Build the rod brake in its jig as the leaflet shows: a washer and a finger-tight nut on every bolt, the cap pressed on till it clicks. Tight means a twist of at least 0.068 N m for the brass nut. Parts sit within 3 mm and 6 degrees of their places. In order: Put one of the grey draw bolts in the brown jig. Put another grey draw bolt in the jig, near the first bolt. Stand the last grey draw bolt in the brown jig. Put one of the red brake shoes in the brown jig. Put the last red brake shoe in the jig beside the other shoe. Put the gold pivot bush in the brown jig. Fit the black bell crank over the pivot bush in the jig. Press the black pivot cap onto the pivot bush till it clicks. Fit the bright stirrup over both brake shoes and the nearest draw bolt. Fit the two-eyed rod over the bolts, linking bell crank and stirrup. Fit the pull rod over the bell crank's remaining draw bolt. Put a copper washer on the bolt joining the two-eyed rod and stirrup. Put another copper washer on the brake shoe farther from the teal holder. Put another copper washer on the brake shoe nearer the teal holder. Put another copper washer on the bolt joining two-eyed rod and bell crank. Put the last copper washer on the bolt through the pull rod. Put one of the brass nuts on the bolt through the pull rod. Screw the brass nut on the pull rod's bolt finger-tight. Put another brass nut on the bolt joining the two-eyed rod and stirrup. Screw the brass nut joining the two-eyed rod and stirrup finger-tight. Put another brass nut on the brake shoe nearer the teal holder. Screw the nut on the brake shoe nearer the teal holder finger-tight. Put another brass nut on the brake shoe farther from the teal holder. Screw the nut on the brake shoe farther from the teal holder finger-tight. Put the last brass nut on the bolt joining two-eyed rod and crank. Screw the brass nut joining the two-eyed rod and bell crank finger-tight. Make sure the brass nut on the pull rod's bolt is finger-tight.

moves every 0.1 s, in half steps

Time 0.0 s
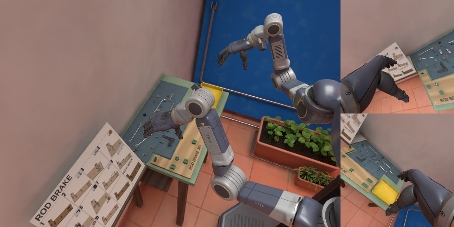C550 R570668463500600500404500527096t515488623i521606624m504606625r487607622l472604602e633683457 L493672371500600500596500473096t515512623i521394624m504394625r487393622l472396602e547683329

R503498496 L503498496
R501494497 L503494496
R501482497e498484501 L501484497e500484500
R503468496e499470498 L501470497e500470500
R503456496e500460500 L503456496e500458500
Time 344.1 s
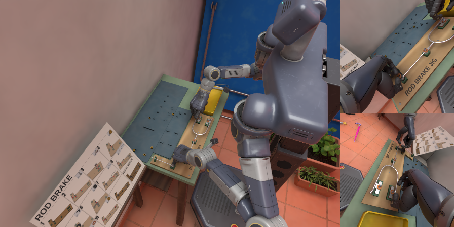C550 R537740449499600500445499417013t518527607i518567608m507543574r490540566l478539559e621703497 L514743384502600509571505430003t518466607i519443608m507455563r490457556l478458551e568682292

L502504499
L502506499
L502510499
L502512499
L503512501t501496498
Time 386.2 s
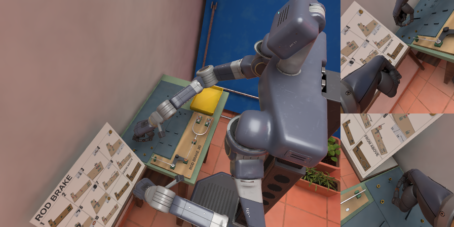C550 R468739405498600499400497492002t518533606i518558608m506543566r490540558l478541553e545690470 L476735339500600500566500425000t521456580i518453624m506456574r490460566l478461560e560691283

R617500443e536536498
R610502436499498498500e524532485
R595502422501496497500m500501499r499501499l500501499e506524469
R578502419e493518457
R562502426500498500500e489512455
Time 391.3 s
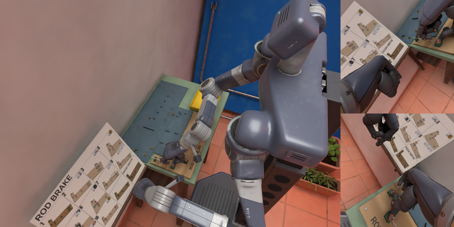C550 R501740378499600498401499489013t517528607i517567608m506544574r490540566l479539560e549700457 L476736339500600500566500425000t521456580i518453624m506456574r490460566l478461560e560691283

hold
R485500511498498501500t500503500i500497500
R464500522496498502500t500503499i500497499r500500499l500500499
R437498536494496501500t500502500i500497500r500501500l501500500
R414498548492496501500t500501499i500498499r500501499e492478532
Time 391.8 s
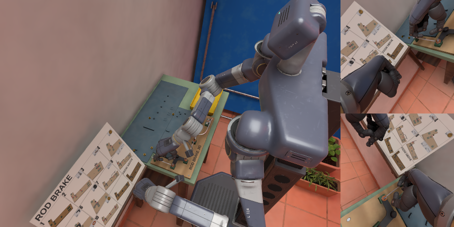C550 R490740383499600495401498487009t517530606i518564608m506544574r490540566l479539559e549699461 L476735339500600500566500425000t521456580i518453624m506456574r490460566l478461560e560691283

R402500555492494501500t500501500i500499500r500500501l500500501e485472530
R402500555491494499500i500498499r500500499l500501500e484472524
R416502547491496499500i500500501r500500501e485478515
R435506536493496503500t500499500e488484507
R460514524i500501500
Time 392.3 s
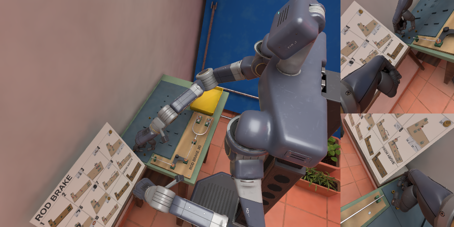C550 R467742395499599488402497482008t517531606i518563608m506544574r490540566l479540559e545692466 L476736339500600500566500425000t521456580i518453624m506456574r490460566l478461560e560691283

R481518512498500501500l500499500
R495512504
hold
hold
Rr500500499
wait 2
R504514500500498500500
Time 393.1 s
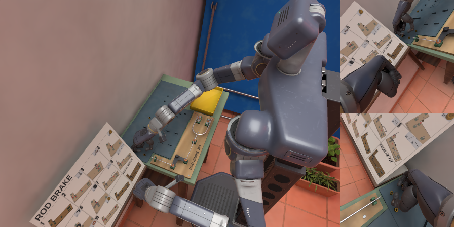C550 R465744396499599487402497483009t517530606i518564607m506544574r490540566l479539559e545692466 L476736339500600500566500425000t521456580i518453624m506456574r490460566l478461560e560691283

R506528499500496500500
R506534499500496500500
R506534499501496502500
R504528500
R503518501
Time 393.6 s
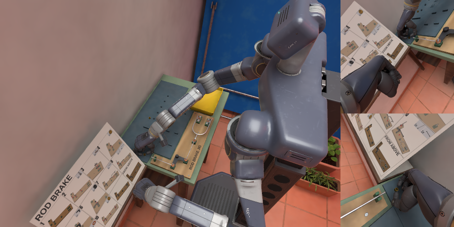C550 R466753395499599488402497479009t517530606i518564607m506544574r490540566l479539559e547695464 L476736339500600500566500425000t521456580i518453624m506456574r490460566l478461560e560691283

R503508501
hold
hold
Rt500503502i500496501
Rt500504501
Ri500495500
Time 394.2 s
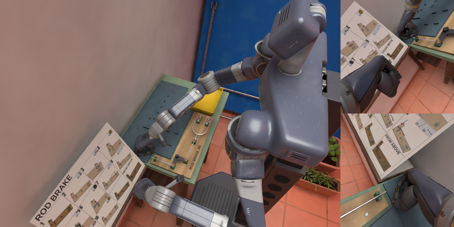C550 R466753395499599488402496479006t517532606i518561608m506544574r490540566l479539559e547695464 L476736339500600500566500425000t521456580i518453624m506456574r490460566l478461560e560691283

Ri501495500
Rt500502501i500495500
Ri500495500
Rt500498501i500499500
Rt501500499i501498498m500500499r500500499l500501499
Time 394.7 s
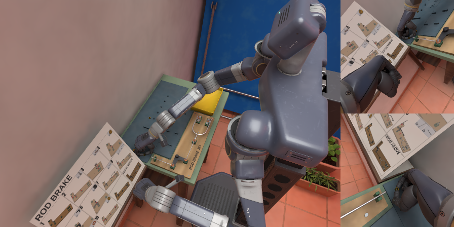C550 R466753395499599488402496479001t517534606i518557608m506544574r490540566l479539559e547695464 L476736339500600500566500425000t521456580i518453624m506456574r490460566l478461560e560691283

Rt501503498i501496497m500500497r500500497l501500497
R504504500i501497498
R504494500i500496499m500500497r500500497l501501497
R504482500m500500497r500500497l501501497e493490505
R504462498t500503499m500500497e491484510
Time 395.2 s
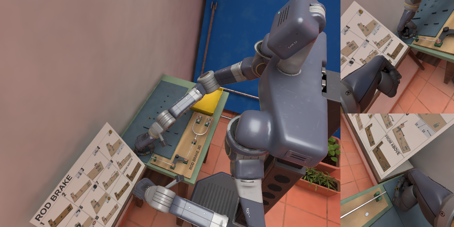C550 R466752395499599488402497479000t518535605i519556608m506544570r490540562l479540555e546694465 L476736339500600500566500425000t521456580i518453624m506456574r490460566l478461560e560691283

R513448494t500504499i501495498m500500497r500500497l500500498e494488511
R539444485500502500500e505498511
R568450471500506500500m500500497r500500497l500500498e514510507
R595472457499508498500m500500497r499501498l500501498e524526496
R610492451499510498500m500500497e532538484
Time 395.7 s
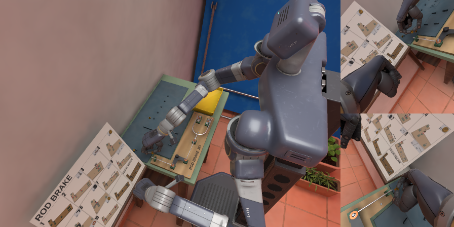C550 R479740389499599487402497483000t517535606i519556608m506544565r490540558l479540552e549696467 L476736339500600500566500425000t521456580i518453624m506456574r490460566l478461560e560691283

R604500453500510500500m500501498r500501499e530536478
R586502461500508500500m500501498r500501499l500501499e524528479
R560506472e516518482
R539508483502502499500e510512487
R521506493t500503499i500497499m500500501r500501499e504506494
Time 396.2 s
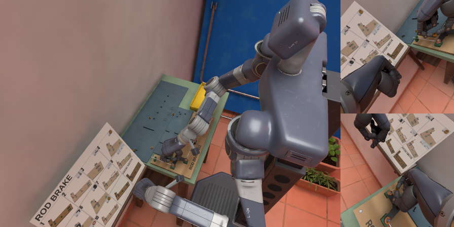C550 R499741380498599488401496489000t517535606i519556608m507545563r490542557l478542551e556703462 L476736339500600500566500425000t521456580i518453624m506456574r490460566l478461560e560691283

Rt500502499i500498499m500500502r500501501l500499502
Rm500499503r500500502
Rm500499503r500499503l501499503
Rm500499503
hold
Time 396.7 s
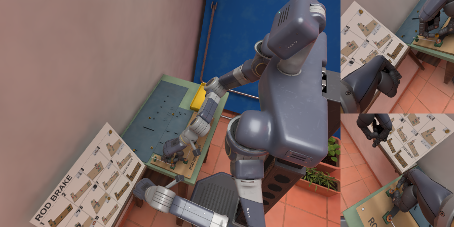C550 R500741380498599488401497489000t517535606i518556608m507543567r490541560l479540554e556703462 L476736339500600500566500425000t521456580i518453624m506456574r490460566l478461560e560691283

hold
hold
R504502498500502504500
R507504495499504507500
R508504492498504510500
R506504493498504510500
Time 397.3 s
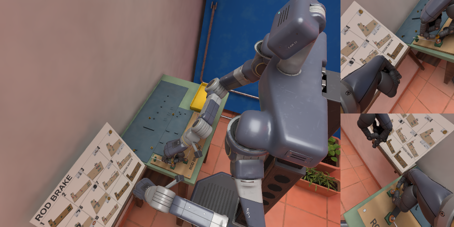C550 R500742379494599488401493491000t517535606i518556608m507543567r490541560l479540554e557705461 L476736339500600500566500425000t521456580i518453624m506456574r490460566l478461560e560691283

R504504498
R503504501
R503504501501500502500
R503506501
R503506501
